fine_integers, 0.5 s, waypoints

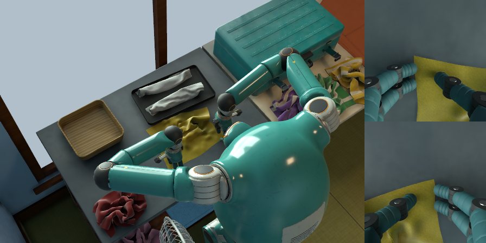R 315 -63 799, -3 1 -100, -100 1 3, 22, tips 0 -20 145, 12 19 147, -12 19 147. L 298 188 798, -3 0 -100, 100 -1 -3, 22, tips 0 20 146, 12 -19 147, -12 -19 147. Base. Camera -393 620 2466, 43 -29 -85, -53 -85 2
31533,-6294,79876,21966,-22249,-353,2172,0,-1983,14537,1151,1895,14662,-1152,1903,14675,29804,18841,79811,-22216,-21914,238,2199,0,2046,14580,1151,-1855,14665,-1152,-1871,14673,0,0,0

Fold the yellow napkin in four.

31558,-6292,79468,21963,-22249,-355,2264,0,-2117,14588,1151,1911,14609,-1151,1950,14625,29759,18800,79539,-22216,-21912,244,2281,0,2045,14587,1151,-1869,14622,-1151,-1899,14622,-7,-4,0
